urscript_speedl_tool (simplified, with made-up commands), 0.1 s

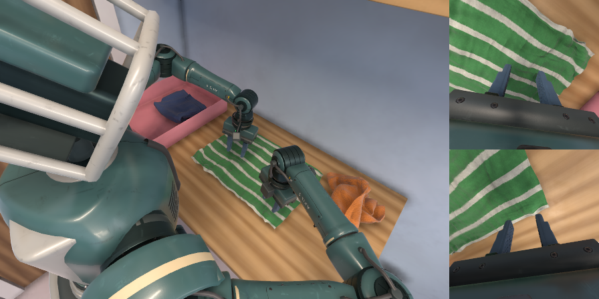R 151 630 386, -3 100 6, 46 7 -89, 40. L 53 635 602, -10 99 -6, -88 -6 48, 45. Base. Camera 1475, 1 72 69, 100 -2 0

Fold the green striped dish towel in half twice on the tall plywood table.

right: speedl(in_tool([-0.032, -0.125, 0.048, -0.02, -0.02, -0.27]), a=5)
right: rq_move(162)
left: speedl(in_tool([-0.135, -0.086, 0.024, 0.01, -0.07, 0.22]), a=5)
left: rq_move(155)
set_base([0.000, 0.000, 0.00])
